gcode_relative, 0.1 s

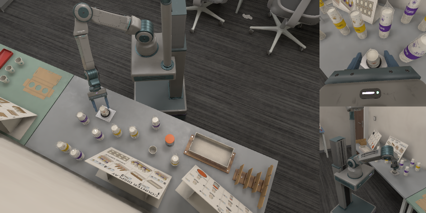R 355 428 89, -19 75 -63, 97 23 -1, 67. Base. Camera -50 1038 1443, 2 -41 -91, -100 3 -4

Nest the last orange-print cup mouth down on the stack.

G91 G1 X-3.3 Y4.2 Z17.1
